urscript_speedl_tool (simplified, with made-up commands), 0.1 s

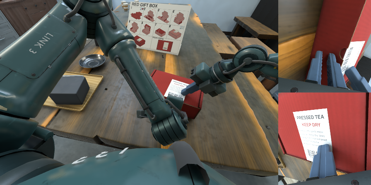R 181 330 313, -48 84 23, 78 54 -31, 0. L 125 367 268, 29 62 73, 25 -78 57, 11. Base. Head 18 47. Camera 417, 0 73 69, 100 0 0

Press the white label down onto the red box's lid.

right: speedl(in_tool([-0.001, -0.016, -0.025, -0.02, 0.05, 0.02]), a=5)
right: rq_move(223)
left: speedl(in_tool([0.023, 0.012, -0.028, 0.05, -0.01, 0.02]), a=5)
left: rq_move(211)
set_base([0.000, 0.000, 0.00])
set_head([0.00, 0.00])
